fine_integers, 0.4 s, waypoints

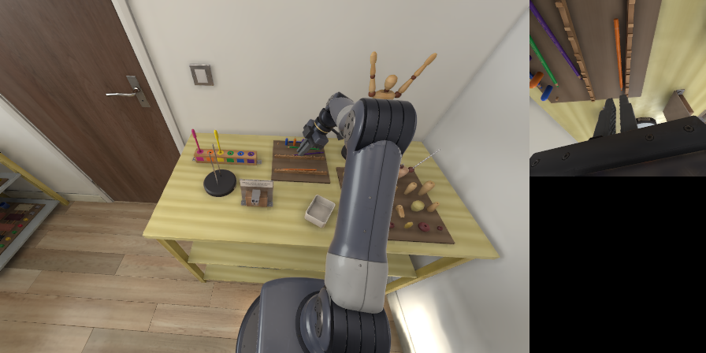R 624 53 110, -5 44 -90, -97 -24 -6, 10. Base. Head 4 50. Camera 18 159 662, 64 4 -77, 7 -100 0
62380,5325,11021,-21964,17002,4510,955,0,0,0,699,8706

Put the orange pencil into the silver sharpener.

61928,457,5792,-20288,19455,5481,978,36,60,6,699,8681
